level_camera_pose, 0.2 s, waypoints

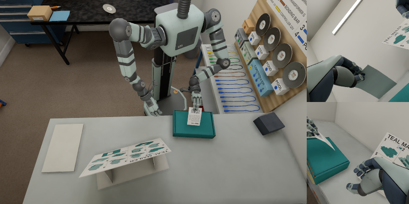R 34 842 437, 40 91 13, 31 1 -95, 30, tips 12 18 105, 18 61 106, 4 61 105, -11 61 102. L 250 841 443, -4 45 -89, 3 89 45, 0, tips 11 -36 103, 19 -43 105, 3 -44 104, -8 -36 47. Base. Camera 1874, 0 86 50, 100 0 0
R508711359540591513531501405030t500500500i500500500m500500500r500500500 L563710361496545411503589545000t500500500i500500500m500500500r500500500 B500500500

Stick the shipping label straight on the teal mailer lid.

R508711359539591513531501405031 L561712357498544410501590544000t504475486i497516491m501512492
